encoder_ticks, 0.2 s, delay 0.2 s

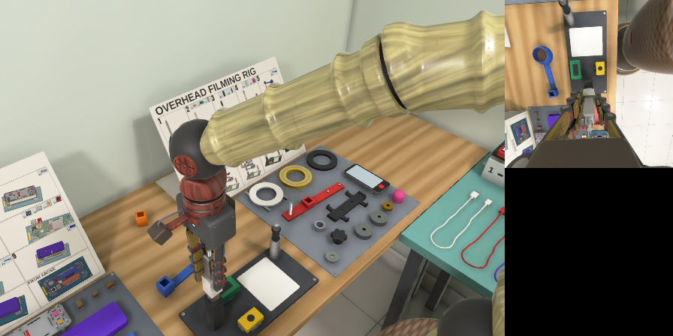R joints -25 -12 30 106 0 55 116, 419 186 169, 0 0 -100, -100 1 0, 25. Torso joints 63. Base. Camera 32 440 795, 57 -52 -64, -67 -74 0
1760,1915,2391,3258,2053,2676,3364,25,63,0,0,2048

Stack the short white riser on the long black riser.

1761,1923,2410,3269,2052,2636,3363,16,63,0,0,2048
